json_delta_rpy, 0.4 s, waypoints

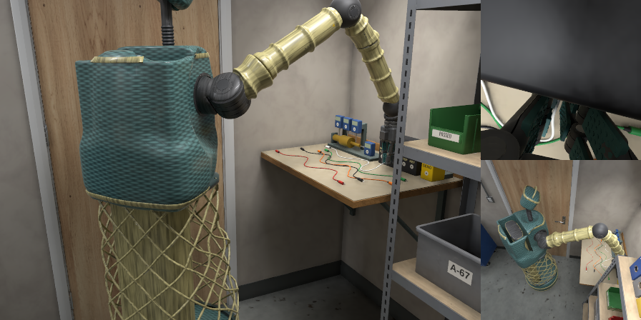R 613 -723 49, -1 0 -100, -69 -72 0, 10. Base. Camera -1254 -851 564, 88 39 -28, 40 -92 -2

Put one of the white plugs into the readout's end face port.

{"arm": {"position": {"x": 4.1, "y": -3.7, "z": -0.4}, "rotation": {"roll": -0.1, "pitch": -0.1, "yaw": 0.0}, "grip": 0.00}}
